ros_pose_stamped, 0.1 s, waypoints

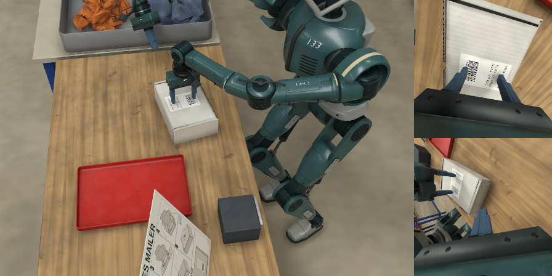R 480 -396 969, -5 58 -81, 49 -70 -53, 0. L 472 -166 897, 2 0 -100, 99 -12 2, 66. Base. Camera 947 946 2112, -29 -57 -77, -89 45 0
right_pose: {position: {x: 0.4800, y: -0.3964, z: 0.9689}, orientation: {x: -0.919, y: -0.248, z: -0.056, w: 0.301}}
right_gripper: {position: 0.0000}
left_pose: {position: {x: 0.4716, y: -0.1665, z: 0.8975}, orientation: {x: 0.748, y: 0.664, z: 0.009, w: 0.008}}
left_gripper: {position: 0.0665}
base: {forward: 0.0000, left: 0.0000, turn_left: 0.000}

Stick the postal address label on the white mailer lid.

right_pose: {position: {x: 0.4800, y: -0.3964, z: 0.9685}, orientation: {x: -0.921, y: -0.248, z: -0.056, w: 0.294}}
left_pose: {position: {x: 0.4714, y: -0.1659, z: 0.8783}, orientation: {x: 0.747, y: 0.665, z: 0.010, w: 0.010}}
left_gripper: {position: 0.0745}
base: {forward: 0.0007, left: -0.0001, turn_left: 0.000}
